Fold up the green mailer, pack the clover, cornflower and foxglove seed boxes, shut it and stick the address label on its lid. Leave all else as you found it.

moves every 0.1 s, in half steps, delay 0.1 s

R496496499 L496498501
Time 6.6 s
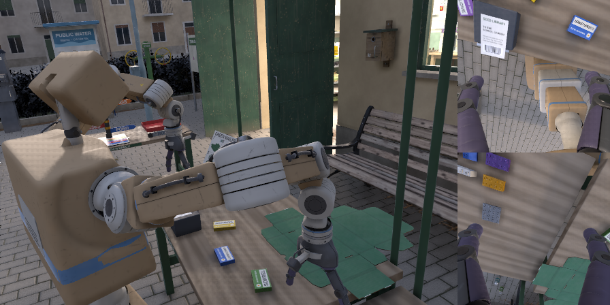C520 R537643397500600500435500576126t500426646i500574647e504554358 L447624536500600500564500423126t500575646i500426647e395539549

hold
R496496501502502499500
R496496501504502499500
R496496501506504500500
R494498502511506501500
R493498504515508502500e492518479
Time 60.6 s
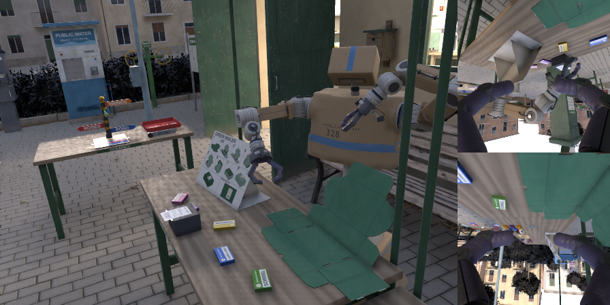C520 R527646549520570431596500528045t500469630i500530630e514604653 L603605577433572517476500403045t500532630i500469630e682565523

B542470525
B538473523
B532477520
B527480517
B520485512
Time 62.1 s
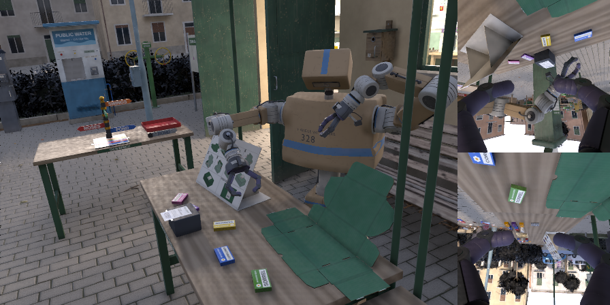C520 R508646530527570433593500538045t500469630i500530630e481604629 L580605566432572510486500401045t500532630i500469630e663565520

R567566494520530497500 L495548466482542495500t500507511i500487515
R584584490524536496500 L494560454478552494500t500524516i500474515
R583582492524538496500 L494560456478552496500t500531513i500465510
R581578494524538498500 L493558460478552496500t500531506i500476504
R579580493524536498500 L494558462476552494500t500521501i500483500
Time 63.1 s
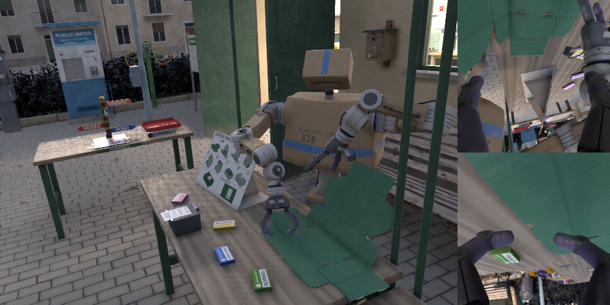C520 R534685519502588453599491488045t500469630i500530630e509616601 L577633547457585530418478447126t500574646i500426647e658583512

R488510485 L490556463476552494500
L490556463476552494500
L490556463476552496500
L492558463476550496500
L492558463476552494500
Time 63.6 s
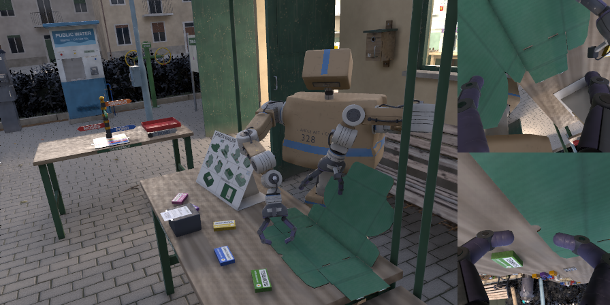C520 R531690514502588453599491488045t500469630i500530630e514618598 L575651535478594527403477500126t500574646i500426647e646582514

L490556463476552494500
L490558463476552494500
L491558465476552494500
L491558465476552494500
L492558465478552496500
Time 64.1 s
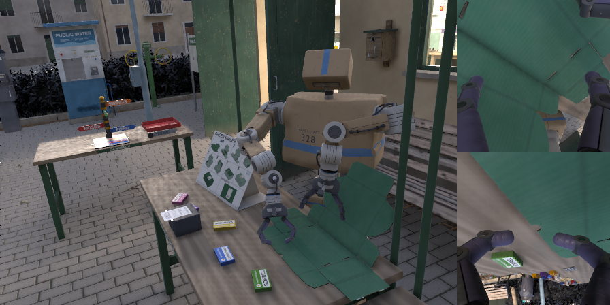C520 R531690514502588452599491488045t500469630i500530630e514618598 L573665525492598516411486544126t500574646i500426647e631583519

L493560467480548495500
L495566474482538496500
L496570485487526499500
L498566494492514500500
L501560498
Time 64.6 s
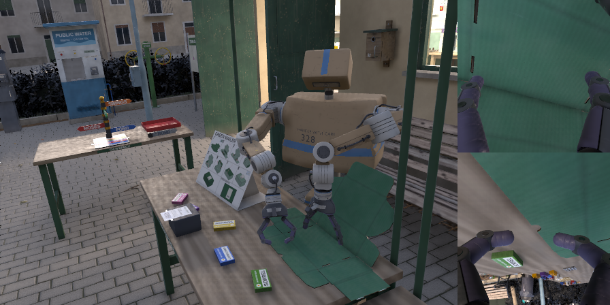C520 R531690514502588452599491488045t500469630i500530630e514618598 L571685516500600501435499576126t500574646i500426647e621590523

L502544501
L501528504
L503520503
L502520501
L502520501
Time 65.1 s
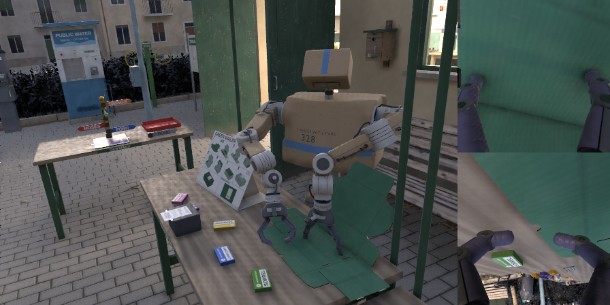C520 R531690514502588452599491488045t500469630i500530630e514618598 L571694516500600500436500577126t500575646i500425646e619597524

hold
Li500502501
hold
Li500503501
Lt500499501
R500496500
R501496498
Lt500498501i500503502
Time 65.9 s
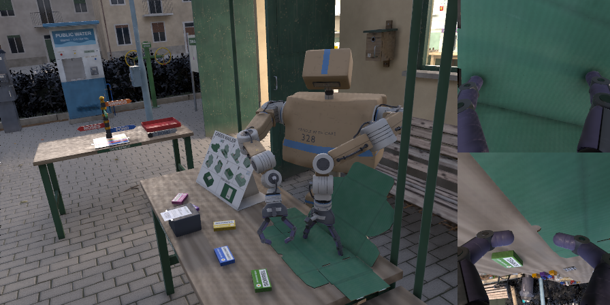C520 R531690514502588452599491488045t500469630i500530630e514618598 L571694516500600500436500577126t500576646i500425646e619597524

Li500504502
hold
Lt500498501
R501508502
R502528506 Li500505502
R502538506 Lt500497501
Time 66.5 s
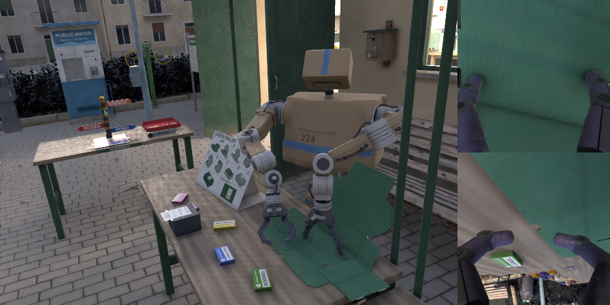C520 R531690513502588452599491488045t500469630i500530630e515618598 L571694516500600500436500577126t500575646i500425646e618597524

R501532504
R510520506
R521508509 Li500506503
R528506513499500498500
R533506514 Lt500496502
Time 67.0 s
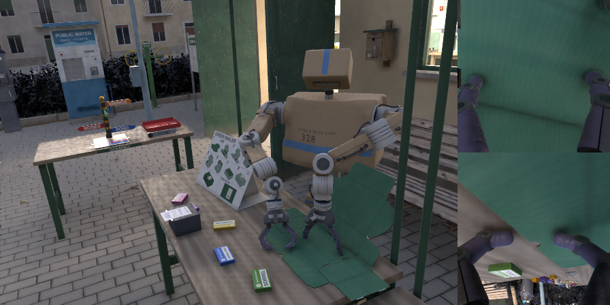C520 R533697515501588452599492488045t500469629i500530630e516622598 L571694516500600500436500577126t500575646i500425646e618597524

R528498513501500496500
R525484514502496491500t500504500 Li500507503
R520472513501494487500t500508499
R520462511498494484500t500512497
R524458512497494482500t500514496
